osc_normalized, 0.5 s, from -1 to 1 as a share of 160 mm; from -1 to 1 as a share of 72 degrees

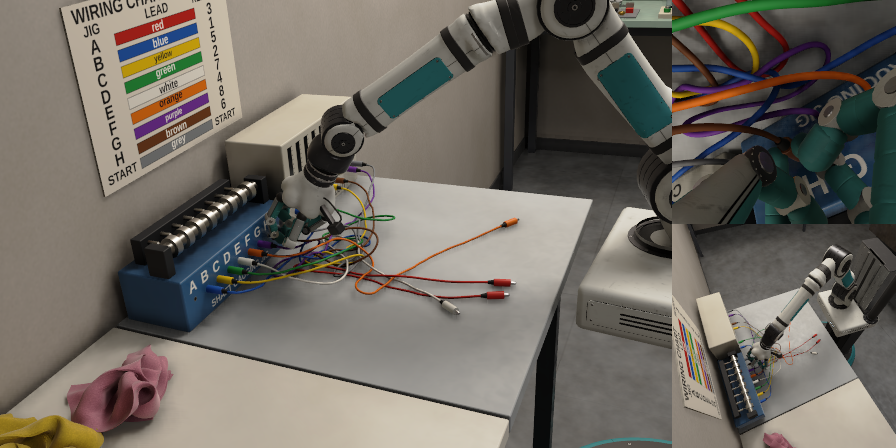R 692 248 51, 51 9 -86, 85 14 51, 19, tips 0 28 100, 26 -8 108, 11 6 141, -11 5 141, -26 -9 108. Camera -70 1227 666, 50 -75 -43, -85 -52 -8

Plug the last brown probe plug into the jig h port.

[0.090, 0.010, 0.012, 0.131, -0.058, -0.019, 0.97, 0.000, 0.000, 0.000, 0.000, 0.000, 0.000, 0.000, 0.000, 0.000, 0.000, 0.000, 0.000, 0.000, 0.000, 0.000]
